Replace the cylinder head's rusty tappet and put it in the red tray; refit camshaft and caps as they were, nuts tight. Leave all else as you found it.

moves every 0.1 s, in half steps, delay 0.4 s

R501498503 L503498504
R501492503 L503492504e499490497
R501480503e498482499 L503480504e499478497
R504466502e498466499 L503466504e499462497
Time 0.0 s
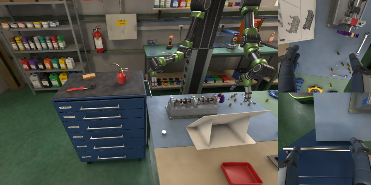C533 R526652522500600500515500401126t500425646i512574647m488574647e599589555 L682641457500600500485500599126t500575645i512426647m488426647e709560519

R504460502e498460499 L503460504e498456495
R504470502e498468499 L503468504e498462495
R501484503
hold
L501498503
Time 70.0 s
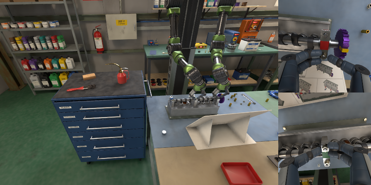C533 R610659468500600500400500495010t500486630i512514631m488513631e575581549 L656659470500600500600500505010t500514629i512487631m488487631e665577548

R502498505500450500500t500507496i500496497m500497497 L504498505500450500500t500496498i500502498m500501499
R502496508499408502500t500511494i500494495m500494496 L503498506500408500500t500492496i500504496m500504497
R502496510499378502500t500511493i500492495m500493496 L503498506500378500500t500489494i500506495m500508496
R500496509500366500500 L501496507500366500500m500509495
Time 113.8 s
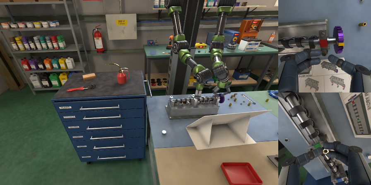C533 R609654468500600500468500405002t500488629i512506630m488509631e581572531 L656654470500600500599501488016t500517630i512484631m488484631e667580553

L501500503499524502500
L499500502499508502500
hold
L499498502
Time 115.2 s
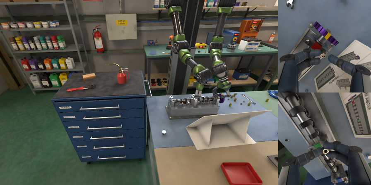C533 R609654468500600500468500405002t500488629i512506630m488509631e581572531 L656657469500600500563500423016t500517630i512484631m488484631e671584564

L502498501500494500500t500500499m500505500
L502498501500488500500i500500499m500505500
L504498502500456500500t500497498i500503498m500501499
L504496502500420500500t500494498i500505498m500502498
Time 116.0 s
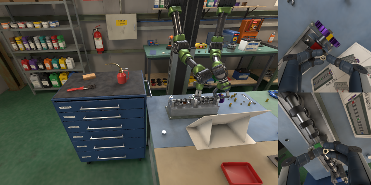C533 R609654468500600500468500405002t500488629i512505631m488509631e581572531 L656659469500600500571500430005t500511629i512488631m488492631e670583562

L500496504501378498500m500506497
L500496504501382498500i500502498
L499496502501406498500
L497494501503434499500
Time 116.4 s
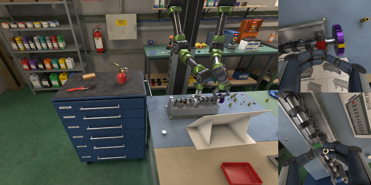C533 R609654468500600500468500405002t500488629i512505631m488509631e581572531 L657659470499600500599501489003t500510629i512490631m488489631e667579551

L498490499502466501500
L498486499
L498480499
L498472499
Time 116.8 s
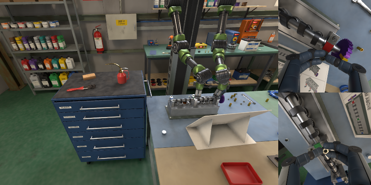C533 R609654468500600500468500405002t500488629i512505631m488509631e581572531 L657659471500600499584500554002t500509629i512493629m488487631e665574540

L498470499i500502498m500509494
L499478502
L501488503500500500500
hold
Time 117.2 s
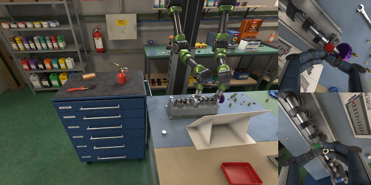C533 R610654468500600500468500405002t500488629i512505631m488509631e581572531 L657658471500600501575499566001t500508628i512493630m488488633e665573538

hold
hold
hold
R500490504500514500500 L499490502500514500500
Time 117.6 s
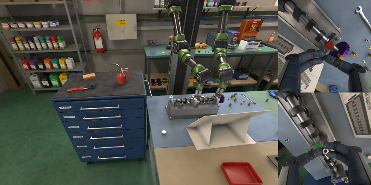C533 R609654468500600500468500405002t500488629i512505631m488509631e581572531 L656654470500600500575500566000t500508628i512492629m488488632e665573539

R499482506500532500500 L497482505500530500500t500496499i500502500
R492476519500560500500 L491478520500556500500
R485478537500582500500 L484480543500576500500
R473486563500594500500 L476486571500588500500
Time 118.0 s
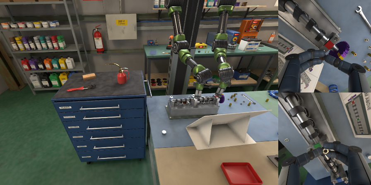C533 R609654468500600500468500405002t500488629i512505631m488509631e581572531 L657653470500600500575500566000t500508628i512492629m488488632e665573539

R467492582500598500500t500504498i500498498 L468494589498594499500
R463498594498600499500i500497498m500494496 L465500599498594499500
R462502596498600499500 L464502601498594499500
R462504596500600500500t500505498i500496498m500493496 L465506599500594500500
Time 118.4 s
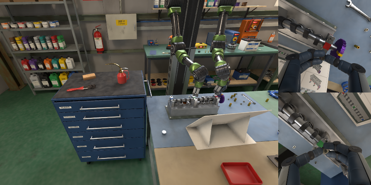C533 R608650471500600500436500423002t500488629i512505631m488509631e578577539 L655650474500600500593500537001t500508629i512493629m488488632e665577546

R464508592501600498500 L467510596500592500500
R466514588501600498500 L469524592500588500500
R466526584500598500500 L470540586500582500500
R468550580500586500500 L474564579500570500500
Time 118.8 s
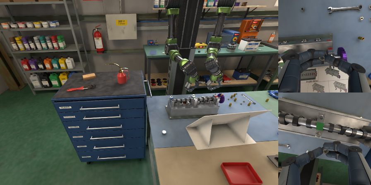C533 R602650487500600500404500472002t500488628i512505630m488509631e571585563 L649650491500600500598500481001t500508629i512493629m488488632e670584568

R469576579497572501500 L476584571501558503500
R473598572497560501500 L479600564501550503500m500509494
R477608565499554502500 L480606558501546503500
R478614558499554502500 L481608553499544502500
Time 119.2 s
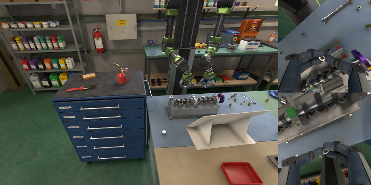C533 R596653502500600501405500531001t500489628i512505630m488509631e567586589 L643655506501600500575499434001t500508629i512493629m488488632e678586585

R477616556499554502500 L481608553499544502500
R479616557498554499500 L483608552499544502500
R479610552498550499500 L484604551501542503500
R484592542498538499500 L488586539501532503500
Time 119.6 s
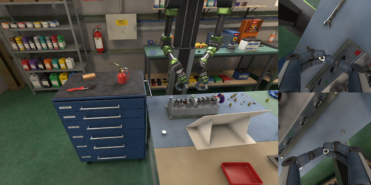C533 R592667512500600500421500561001t500489628i512505630m488509631e564583603 L640669516501600500555500416001t500508629i512493629m488488632e684586592

R490568527499524502500 L492562523500520500500
R496542512499512502500 L497538510
R497526505t500503499i500497499m500495497 L498522504t500497499i500501500m500507495
Rt500501500i500499500m500498499 Lt500499500m500503499
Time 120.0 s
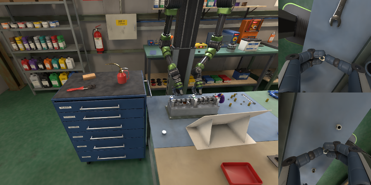C533 R587690523501600501447500585001t500489628i512505630m488509631e562582605 L636690526501600500528500404001t500508629i512493629m488488632e684586591

Rt500499500i500501500m500501500 Lt500501500i500499500m500499500
Rt500498500i500502500m500502500 Lt500502500i500498500m500498500
R502498501t500497500i500504500m500504500 Lt500503500i500496500m500496500
Rt500496500i500505500m500505500 Lt500504499i500495500m500495499
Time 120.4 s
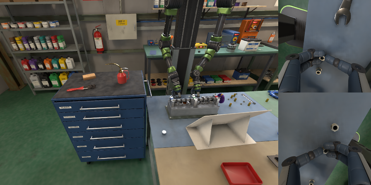C533 R586697525500600500453500589001t500489629i512505631m488509631e562583602 L635697528501600500522500402001t500509629i512493629m488488632e681586588

Rt500492500i500513499m500509499 Lt500509500i500489501m500492499
Rt500494500i500511499m500507499 Li500488501m500493498
Rt500497500i500507500m500504499 L500500500i500493501m500498499
Rm500501500 Li500498501
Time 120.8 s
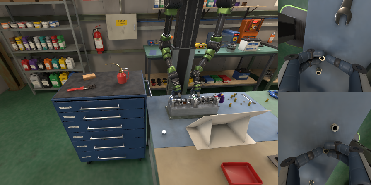C533 R586698525500600500453500589007t500486629i512508631m488512631e562583602 L635698528501600500522500403006t500511629i512491629m488486632e681586588

Lm500502500
hold
Li500501500
hold
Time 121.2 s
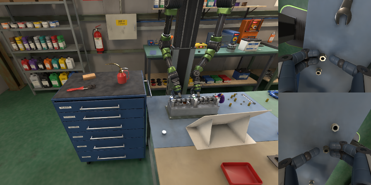C533 R586698525500600500453500588021t500480629i512519630m488519630e562583602 L635698528501600500522500403022t500519629i512480630m488480631e681586588

hold
hold
hold
L500500500
L501500498
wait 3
R500490500 L501492503
R500478500t500502501i500497500m500497500 L501480503t500498501i500503500m500503500
R498454495500494500500t500501499i500498499m500498499 L499460497t500498499i500502499m500502499
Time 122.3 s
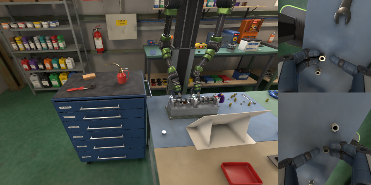C533 R586698525500600500453500588021t500480629i512519631m488519631e562583602 L636698527501600500522500403021t500519629i512481631m488481631e681586588

R495434488500488500500t500502500i500498500m500497500 L496442491501498503500t500496498i500503499m500504499
R488412471500474500500t500502499m500499499 L490422476499494502500t500499500i500501500m500501500
R483396455500462500500t500501501m500499501 L484408462500490500500t500497499i500502499m500502499
R478388443500452500500t500501500i500498500m500499500 L479398450500486500500t500500501i500500501m500501500
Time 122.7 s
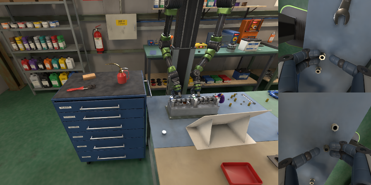C533 R586695525500600500453500588019t500481629i512518631m488518631e561583603 L636696527501600500522500403019t500519630i512483631m488482631e682586588

R477386438500448500500t500500501i500499500 L477396445500486500500m500500501
R477386438500448500500 L476396444500486500500t500501501m500499501
R476388435500448500500 L476398444501486498500
R472400426500446500500 L472400442501484498500
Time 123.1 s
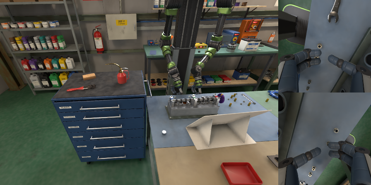C533 R584680520500600500440500580016t500483629i512516630m488516630e563582608 L634682523500600500526500403015t500516628i512484630m488485630e685586591

R465418413502446501500 L469408436500484500500
R459446399502446501500 L459426424500484500500
R456470388502450501500 L452448413500482500500
R453490380502450501500 L442472405500482500500
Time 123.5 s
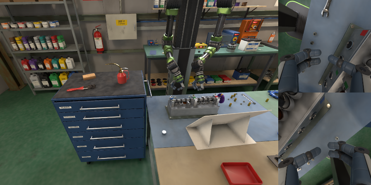C533 R581663510500600499420501560015t500483630i512515630m488516630e568583604 L630667514500600500533500406015t500516629i512484631m488484631e682586590

R453498377502452501500 L437490402500482500500
R452502379500454500500 L435500401500484500500
R456502388500456500500 L438502408500484500500
R468506417500466500500 L456508433500488500500
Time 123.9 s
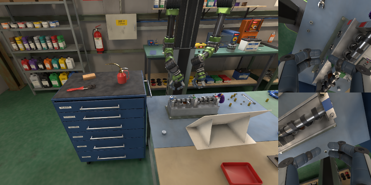C533 R573652491500600499404500529015t500483630i512515630m488516630e569586584 L622652499500600500544500410016t500517629i512484631m488484631e674586581

R481510451500480500500 L476512464
R495510484500492500500 L492512489
R501504498
hold
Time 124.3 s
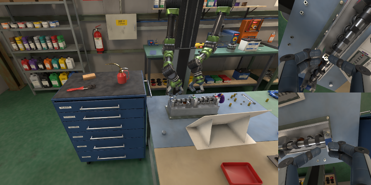C533 R565653470500600500400500501015t500483630i512515630m488516630e564584557 L611653482500600501553501415016t500517629i512484631m488484631e659582564

hold
hold
hold
hold
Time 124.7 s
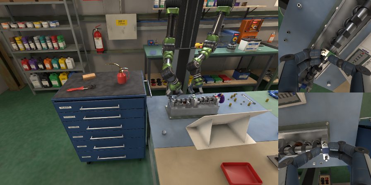C533 R563654466500600500400500495015t500483630i512515630m488516630e562581548 L609654479500600501554501416016t500517629i512484631m488484631e655579558

hold
hold
R505498503
R504498502
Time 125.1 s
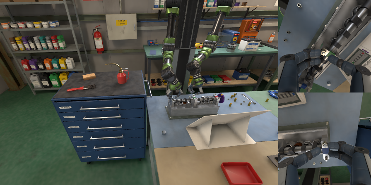C533 R563654465500600500400500495015t500483630i512515630m488516630e562581548 L609655479500600500554501416016t500517629i512484631m488484631e654579558

hold
hold
hold
R503506504 L502508501
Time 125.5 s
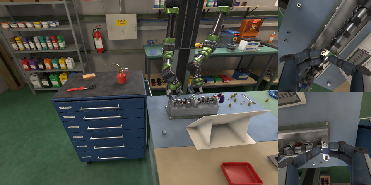C533 R563654466500600500400500495015t500483630i512515630m488516630e562581548 L609654479500600500554500416016t500517629i512484631m488484631e655579558

R503516504 L502518501
R503524504 L504524502
R502524501t500504500i500496500m500496500 L502524501498498499500t500496500i500504500m500504500
R504518502500498500500t500505500i500495500m500495500 L502516501498496499500t500495500i500505500m500505500
R504508502500496500500t500505500 Li500505500m500505500
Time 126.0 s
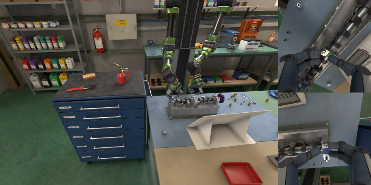C533 R563655465500600500400500495015t500483630i512515630m488516630e562581548 L609655479500600500554501416016t500517629i512484631m488484631e654579558

R502500501499494502500t500505500i500495500m500495500 L502502501500494500500t500495500i500501500m500505500
R501498503499494502500t500505500i500501500m500495500 Lt500495501m500505500
R503498504500494500500t500500499m500495500 L504498502500494500500t500498501m500505500
R503498504500488500500m500495500 L504498502499488502500t500501500m500505500
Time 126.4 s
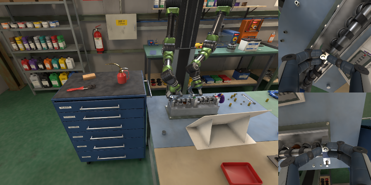C533 R563659465500600500400500495009t500486630i512512631m488512630e562580547 L609659479500600500555500417009t500513629i512487631m488487631e653578557

R503496504500458500500t500503498i500496499m500499499 L505496503499450502500t500497497i500504498m500502498
R502496505500426500500t500507497i500493498m500498498 L507496504500408500500t500493495i500506497m500504496
R502496505500400500500t500509496i500492497m500498497 L506496506500376500500t500492495
R501498507500392500500t500507496m500498498 L506496506501366498500t500492495i500505497m500505496
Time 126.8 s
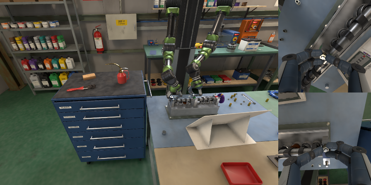C533 R564659465500600500400500492004t500489630i512512631m488508631e562580546 L609659479500600500557500418004t500510630i512487631m488491631e653578556

R499498506502390501500i500492496 L503498506500364500500i500506497m500506496
R499498506502396501500t500505497i500494496 L501496507501372498500t500494497i500505498m500505498
R500498504502430501500t500501500i500498499m500499500 L502496505501412498500t500498499i500502500m500501500
R503498504500476500500t500499500i500501500m500501500 L501496503501466498500t500501500i500499500m500499500
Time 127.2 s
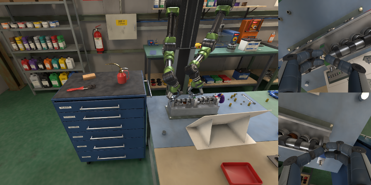C533 R564659466500600499413500450001t500491629i512512631m488506629e561578540 L610659479499600500591501459002t500509629i512488630m488492630e648574550

R504496502500540500500t500497500i500502500m500502500 L500496500502540501500t500502500i500498500m500497500
R504494502500588500500t500496500i500503500m500504500 L500494500501596503500t500503500i500496500m500496500
R504494500500620500500t500495500i500505500m500505500 L500494500499632502500t500504499i500495500m500495500
R504494500500630500500t500495500i500505499m500508500 L500494500498644499500t500506499m500494500
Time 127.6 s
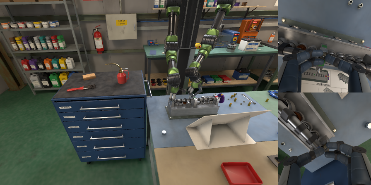C533 R563659466500600500452500412002t500491629i512513631m488506629e563574533 L610659480500600500597500524002t500509629i512488630m488492631e640564537

R504496500498632499500i500503499m500506501 L501496498498646499500t500506500i500499500
R504496497498632499500i500499499 L501498498498646499500t500503500
R502498496498632499500i500498500 L499500497497646501500
R501498494498630499500t500504501i500496500m500496501 L498500499497646501500t500496500i500504500m500504500
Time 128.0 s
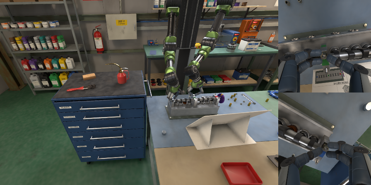C533 R563659466499600500416499446010t500486629i512516631m488511629e562576537 L609659480499600500596501471011t500514629i512484630m488488631e644570544

R500500496496622498500i500495500 L498500499497636501500i500504500m500505500
R501500498496612498500t500504500i500495500m500495500 L499502497496624503500t500496500i500505500
R500502500496590500500t500505500i500495500m500495500 L499502497496598503500t500496500i500505500m500505500
R500502500497552501500t500505500i500495500m500495500 L500502500t500496500i500499500m500505500
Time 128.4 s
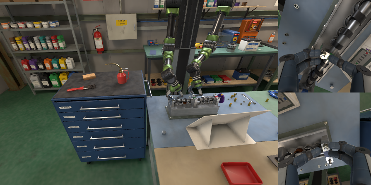C533 R563658465499600501402499522015t500483629i512517631m488515630e562582550 L609659479500600501540501408017t500518629i512484630m488484630e654579557

R500502500497518501500t500500499i500495500m500495500 L499500502499520502500t500496501i500498500m500500499
R500500500499498502500t500501499i500499499m500497499 L501500498499498502500t500496501m500499500
R502500501499476502500t500505497i500497498m500498498 L502500496501476503500t500495500
R504498502500446500500t500509495i500495496m500497497 L504500497502442501500t500499500i500501500m500501500
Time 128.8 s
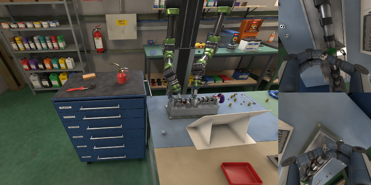C533 R563659465501600500434500575005t500488630i512512631m488510631e565584561 L608659479501600500471500404007t500513629i512488631m488488631e662582563

R505498503500416500500t500511493i500492495m500495496 L504500500502408501500t500497497i500504498m500505498
R504498505500392500500t500509494i500491495m500495497 L505500503500382500500t500495495i500506497m500508496
R503498506500378500500t500508496m500497499 L507498504498366499500t500493494i500507497m500509495
R502500508500372500500t500504499i500489493 L507496504498358499500
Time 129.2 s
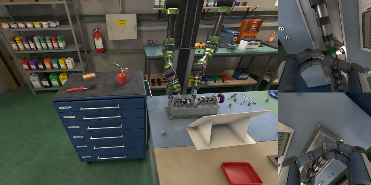C533 R563659465500600500434500575004t500488629i512511631m488507631e565585562 L608659478500600500471500404005t500508630i512486631m488487631e662582564

R502500510501370498500 L506496506499354497500t500493496
R500500509503370499500i500488492m500499501 L505496507499354497500
R500502509503368499500 L502498508501354498500
R498502508502368501500 L501498507501356498500
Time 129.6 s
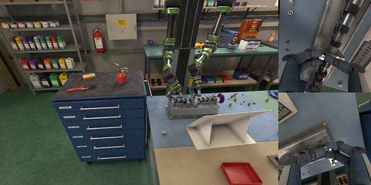C533 R564659465499600499402499519000t500494626i512512632m488504628e563583553 L609659479499600501542501409002t500507628i512488630m488489631e657580559

R497504505502374501500 L497500505503360499500
R498504504502408501500t500504499i500487491 L497500505501398498500
R498504504502450501500 L498498504501444498500
hold
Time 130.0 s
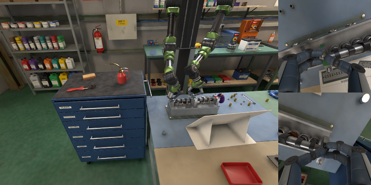C533 R564658466500600499417499444000t500494626i512512632m488504628e562578540 L610659480499600499596501473002t500507628i512488630m488490630e646573548

R501504503502496501500 L497498501502496501500
hold
Rt500504500i500486490m500500502
Rt500503500i500489492m500500501 Lt500494497i500504498m500504498
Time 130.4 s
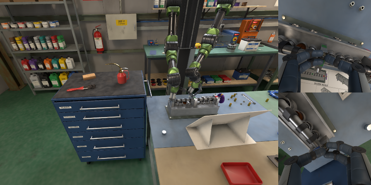C533 R563658466501600499454500411000t500494627i512512632m488504628e563574532 L610659480501600499596499528002t500508628i512488629m488491630e639562536

R501504503499504502500t500501500i500495497 L500498500499504502500t500498499i500502499m500502499
R503504504499512502500t500499500i500501500m500501500 L502496501499512502500t500501500i500499500m500499500
R502504501499548502500t500498500i500502500m500502500 L500496500499552502500t500502500i500498500m500498500
R503500499500586500500t500496500i500504500m500504500 L499494497502596501500t500503500i500497500m500496500
R503498499500618500500t500495500i500505500m500505500 L499496497502630501500t500504500i500496500m500495500
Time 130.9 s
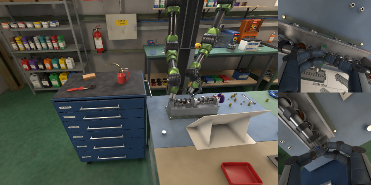C533 R563658466501600500455500411000t500494627i512512632m488504629e563573531 L610659480501600500596499529002t500508628i512488629m488491630e639561535

R503498499500630500500t500492502m500511502 L499496497500642500500i500496500m500496500
R502498501500634500500t500491502i500501499m500512502 L500498500498646499500t500503499i500498500
R503498499498634499500t500494502m500508502 L500498500498646499500t500503500i500501500
R503498499498634499500m500503501 L499500502497646501500m500499500
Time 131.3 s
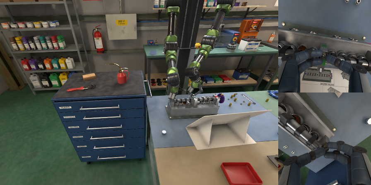C533 R563658466500600500436500423000t500492626i512514632m488505628e562575534 L610659480500600500600500504006t500511629i512486630m488489630e642567540

R503498499498632499500t500502501i500496499m500497501 L497500501499646502500t500498501i500502501m500503501
R501498498498624499500t500504501i500495500m500496501 L498502499499636502500t500496501i500504501m500504501
R501502498497614501500i500495500m500496501 L497502496496626503500i500504501
R501502498497592501500t500505500i500495500m500495500 L496502498496602503500t500496500i500505500m500505500
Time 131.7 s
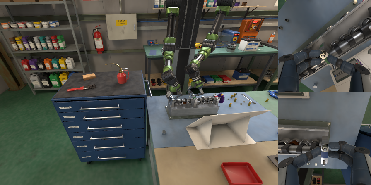C533 R563658465499600501400499490016t500483628i512517631m488516630e562580546 L609658479500600501568501427013t500515628i512483630m488485630e651577554

R500502500t500505500i500495500m500495500 L499502502t500495500i500500499m500500499
R500500500497520501500t500501500i500495500m500494500 L501502503498522504500t500495500i500499499
R502500501497500501500t500501499i500499499m500499499 L502500501501500503500t500495500
R502500501497480501500t500505496i500497497m500497497 L503500499501480503500t500499499i500504499m500503499
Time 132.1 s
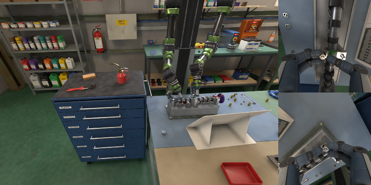C533 R563658465500600501420499561010t500486629i512513631m488513631e564584558 L608659479501600501493501400008t500512629i512486631m488488631e660582562

R504498502500450500500t500509494i500495496m500495496 L504500500502446501500t500496496i500507497m500506498
R504498502500420500500 L506500501500412500500t500495495i500509497m500509497
R504498505500396500500t500506497i500496498m500496498 L506498501500384500500t500494495i500508496m500508496
R503500506500380500500t500502500i500497499m500498499 L506498501500368500500i500507497m500506497
